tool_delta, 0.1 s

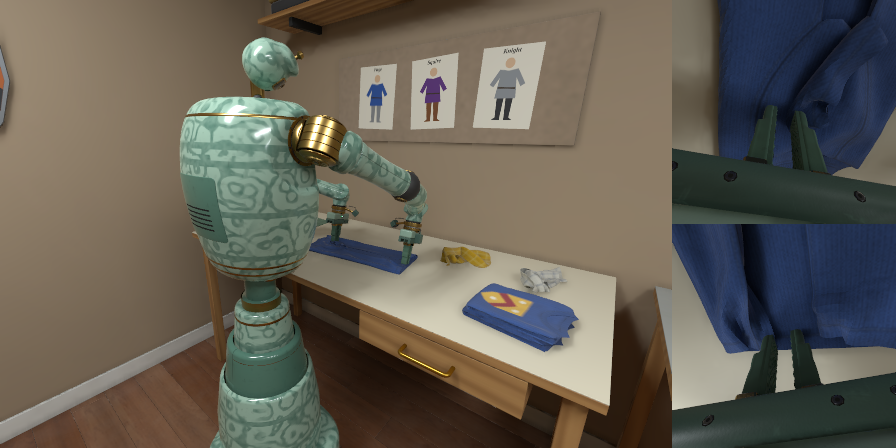R 264 496 1147, -19 96 -22, 54 28 79, 15. L -8 491 1398, -13 98 -16, -61 -20 -77, 16. Base. Camera 1320, 0 29 96, 100 1 0

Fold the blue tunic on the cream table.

R501511496492499500501 L499483496509501500500
